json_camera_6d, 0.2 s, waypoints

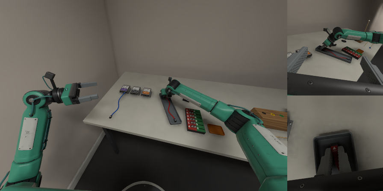R 186 1 842, -7 31 95, 99 -8 10, 13. L -240 -29 470, 92 -20 35, 40 56 -72, 110. Camera 567, 0 -76 -65
{"right": {"position": [0.186, 0.001, 0.842], "rotation": [-0.109, -0.949, 0.297, 0.991, -0.083, 0.101], "gripper": 0.013}, "left": {"position": [-0.240, -0.029, 0.470], "rotation": [0.050, -0.801, -0.596, 0.399, 0.563, -0.724], "gripper": 0.110}}

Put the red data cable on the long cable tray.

{"right": {"position": [0.187, 0.001, 0.842], "rotation": [-0.109, -0.949, 0.296, 0.991, -0.083, 0.101], "gripper": 0.026}, "left": {"position": [-0.240, -0.029, 0.470], "rotation": [0.050, -0.801, -0.597, 0.399, 0.564, -0.723], "gripper": 0.110}}
